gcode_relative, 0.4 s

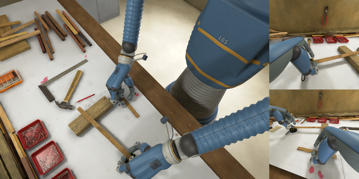R 723 -114 22, 3 54 -84, 100 0 4, 12, tips 30 48 176, 32 102 179, 10 70 120, -19 65 107. L 895 129 63, 13 -54 -83, -98 -19 -3, 12, tips 30 -48 176, 31 -102 179, 11 -70 120, -18 -65 106. Camera 977 251 877, -34 -40 -85, -79 61 3

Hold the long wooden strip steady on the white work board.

T1 G91 G1 X0.5 Y0.4 Z-13.2 A0.0 B0.0 C0.0 S11.9
T2 G91 G1 X0.9 Y0.3 Z-13.9 A0.0 B0.0 C0.0 S11.8
